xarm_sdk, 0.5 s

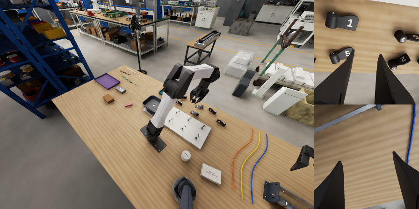R 399 -294 967, -2 0 -100, 0 100 0, 75. L 421 280 950, 9 12 -99, -12 99 11, 36. Camera -109 60 1494, 44 50 -75, 76 -65 0
right.set_servo_cartesian([398.8, -294.2, 967.0, 179.8, -1.3, 179.8])
right.set_gripper_position(850)
left.set_servo_cartesian([420.7, 279.6, 949.5, 173.4, 5.8, -174.0])
left.set_gripper_position(408)

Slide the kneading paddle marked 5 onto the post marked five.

left.set_servo_cartesian([485.8, 230.8, 924.8, 155.3, 28.8, -170.9])
